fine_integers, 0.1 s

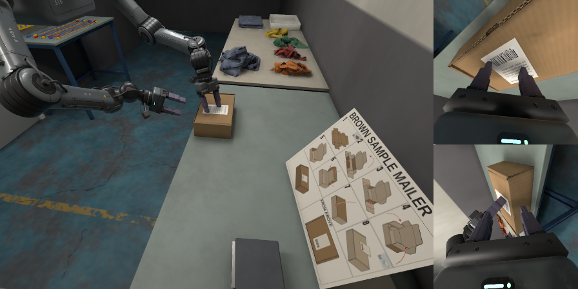R 471 -93 904, 88 27 -40, -42 0 -91, 60. L 604 -31 872, 28 -24 -93, 70 71 3, 58. Base. Camera 727 -823 1394, -9 72 -69, 99 13 0
47137,-9331,90358,-15809,13260,-7360,6047,60417,-3104,87192,10595,25687,-1658,5807,0,0,0

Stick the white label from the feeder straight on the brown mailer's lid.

47108,-9343,90347,-15810,13261,-7359,6047,60278,-3135,86794,10599,25708,-1603,5814,6,-10,-2
